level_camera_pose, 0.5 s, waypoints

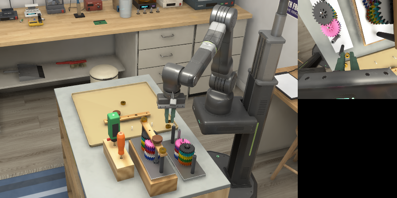R 116 928 1270, 0 100 0, -99 0 -10, 12. Base. Camera 1084, 2 55 84, 100 -3 0
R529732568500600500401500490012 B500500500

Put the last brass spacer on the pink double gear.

R543733550500600499401500490000
